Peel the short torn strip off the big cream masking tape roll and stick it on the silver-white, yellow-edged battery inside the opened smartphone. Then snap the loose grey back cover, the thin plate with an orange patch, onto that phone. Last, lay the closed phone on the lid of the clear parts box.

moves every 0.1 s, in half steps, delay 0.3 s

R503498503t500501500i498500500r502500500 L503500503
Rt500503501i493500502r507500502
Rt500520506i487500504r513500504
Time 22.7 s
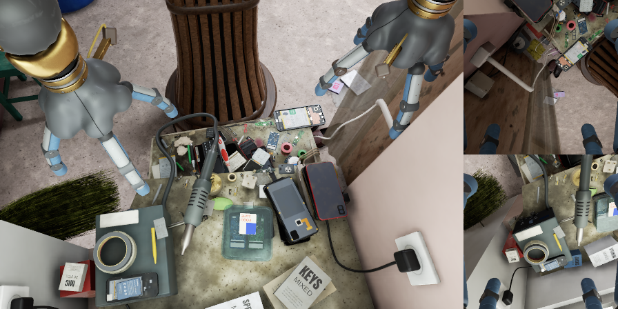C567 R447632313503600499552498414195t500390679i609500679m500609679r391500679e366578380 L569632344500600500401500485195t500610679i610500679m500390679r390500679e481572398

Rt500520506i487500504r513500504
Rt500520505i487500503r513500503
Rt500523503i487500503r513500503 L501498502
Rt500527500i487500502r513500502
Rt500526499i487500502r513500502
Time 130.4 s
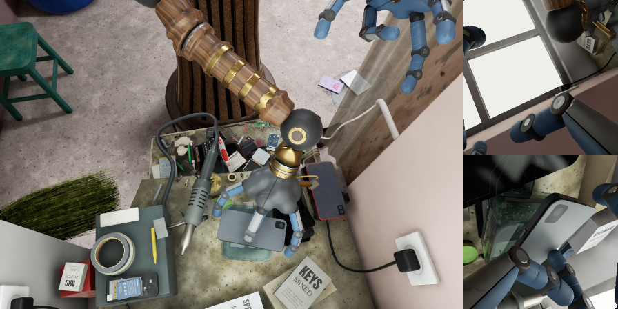C567 R511697284469578445463437431000t500534622i596500680m500527679r403499680e460610391 L558613342459537417469581551084t500466632i600500679m500362661r401500679e550652474

hold
Rt500500498
hold
Rt500500498
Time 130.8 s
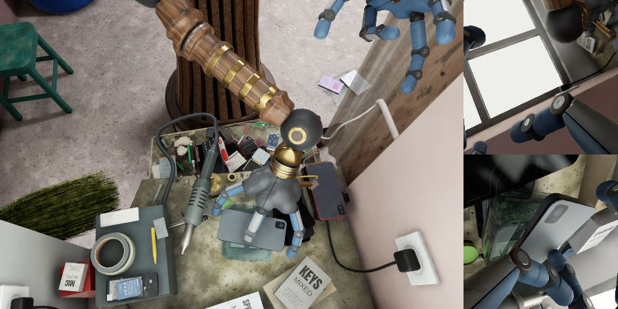C567 R511697284469578445463437431000t500534621i600500679m500527679r401500679e460610391 L558612342459537417469581551084t500466632i600500679m500362661r401500679e550652474

Rr499501499
Rt500500499
hold
Rr499500500
R495498504
Rr499499500
hold
R497498503r497499500
Rr496499500
R497494503
R497486503r495498499
R497474505r495499498
R498462507500498500500r495501497e481498491
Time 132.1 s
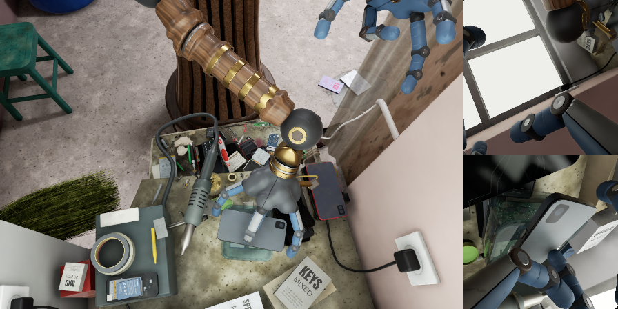C567 R511697285469578445463437431000t500534620i600500679m500527679r401500680e460610391 L558613342459537417469581551084t500466632i600500679m500362661r401500679e550652474

R497450513500494500500r498502498
R498440521500488500500r502502500
R493438529500482500500r503501501
R489440534500476500500r503500501
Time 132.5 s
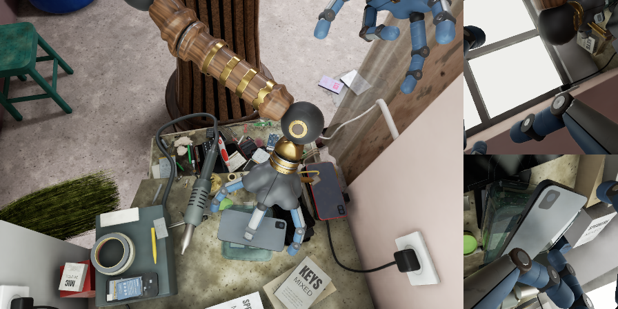C567 R511691285470578445464437431000t500534620i600500679m500527679r397499678e456611391 L558612342459537417469581551084t500466632i600500679m500362661r401500679e550652474

R483450536500472500500
R478462535501470502500
R481472528501474502500e444522515
R487480520500482500500e461510509
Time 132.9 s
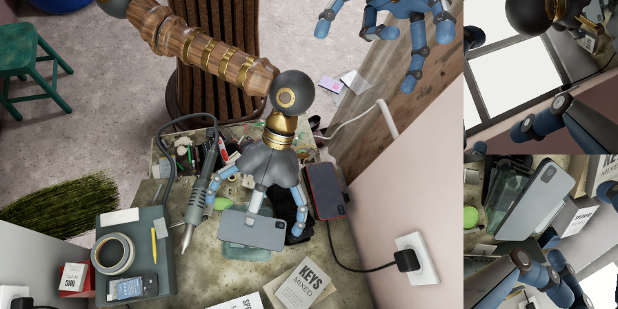C567 R510678292480578441475437426000t500534620i600500679m500527679r399500678e441619393 L558612342459537417469581551084t500466632i600500679m500362661r401500679e550652474

R493488512500490500500
hold
hold
hold
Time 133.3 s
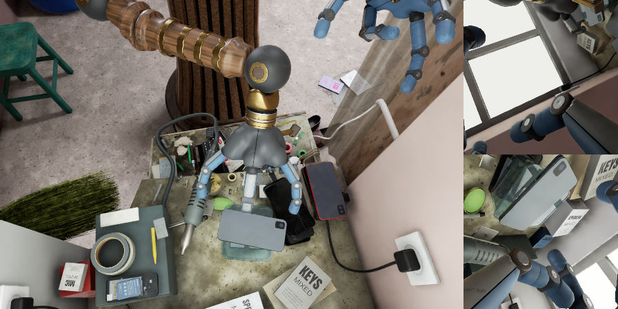C567 R507672297490578438488437423000t500534620i600500679m500527679r400500679e428625398 L558612342459537417469581551084t500466632i600500679m500362661r401500679e551652474

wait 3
R496498501
R498500501
R498500501
hold
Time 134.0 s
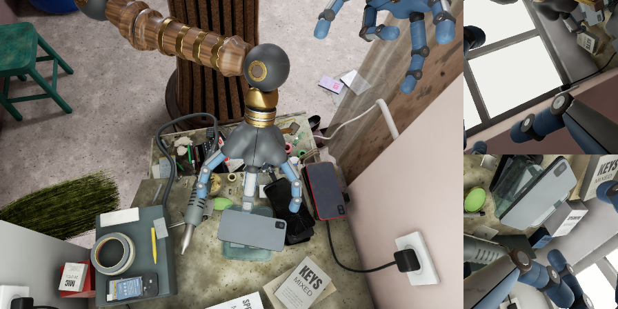C567 R507672297490578438489437423000t500534620i600500679m500527679r400500679e427625398 L558612342459537417469581551084t500466632i600500679m500362661r401500679e550651474

hold
hold
hold
hold
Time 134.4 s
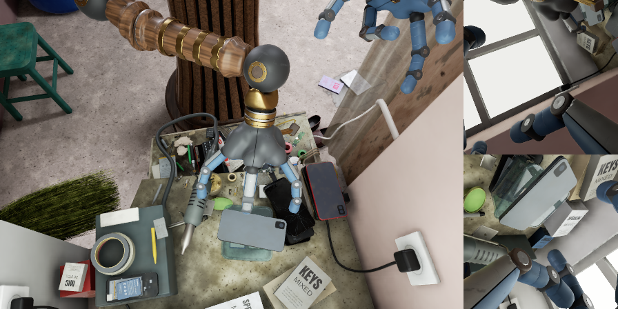C567 R507672297490578438489437423000t500534620i600500679m500527679r400500679e427625398 L558613342459537417469581551084t500466632i600500679m500362661r401500679e550651474

hold
hold
hold
hold
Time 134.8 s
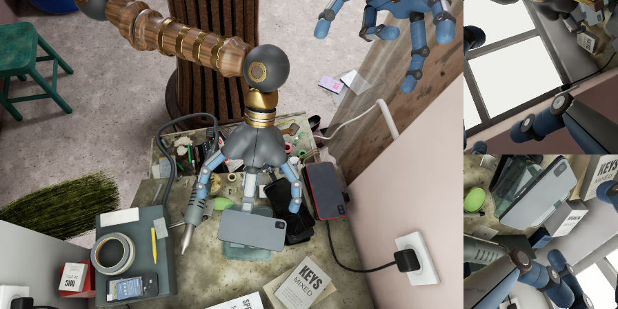C567 R507672297490578438489437423000t500534620i600500679m500527679r400500679e427625398 L558612342459537417469581551084t500466632i600500679m500362661r401500679e550651474

hold
hold
hold
hold
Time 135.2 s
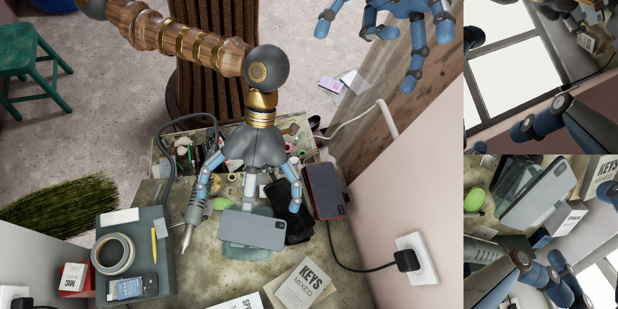C567 R507672297490578438489437423000t500534620i600500679m500527679r400500679e427625398 L558612342459537417469581551084t500466632i600500679m500362661r401500679e550651474

done
